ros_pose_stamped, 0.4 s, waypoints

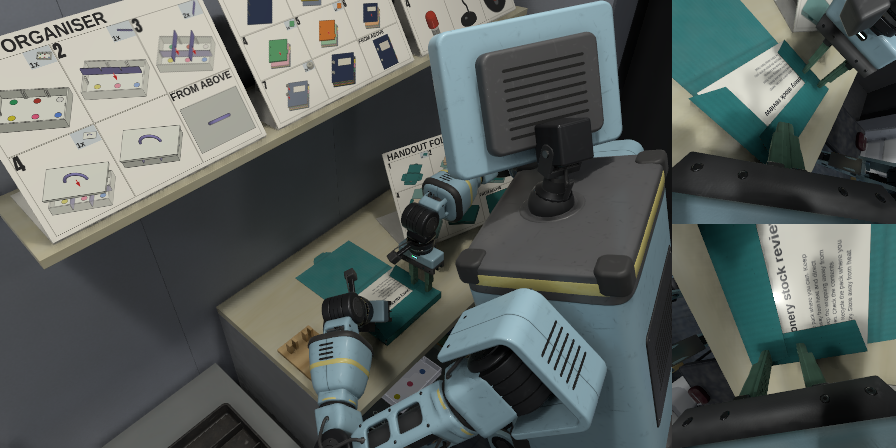R 375 -166 36, -7 2 -100, 97 -22 -7, 36. L 401 0 68, -5 -71 -70, -92 -24 31, 0. Base. Camera -24 754 1063, 45 -63 -63, -84 -54 -6
right_pose: {position: {x: 0.3746, y: -0.1658, z: 0.0356}, orientation: {x: -0.781, y: -0.623, z: 0.020, w: 0.029}}
right_gripper: {position: 0.0357}
left_pose: {position: {x: 0.4013, y: -0.0001, z: 0.0679}, orientation: {x: 0.764, y: -0.517, z: 0.191, w: 0.335}}
left_gripper: {position: 0.0000}
base: {forward: 0.0000, left: 0.0000, turn_left: 0.000}

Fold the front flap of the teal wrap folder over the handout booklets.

right_pose: {position: {x: 0.3742, y: -0.1657, z: 0.0340}, orientation: {x: -0.781, y: -0.623, z: 0.020, w: 0.030}}
left_pose: {position: {x: 0.3913, y: 0.0043, z: 0.0672}, orientation: {x: 0.668, y: -0.615, z: 0.248, w: 0.336}}
left_gripper: {position: 0.0007}
base: {forward: 0.0002, left: 0.0002, turn_left: 0.001}
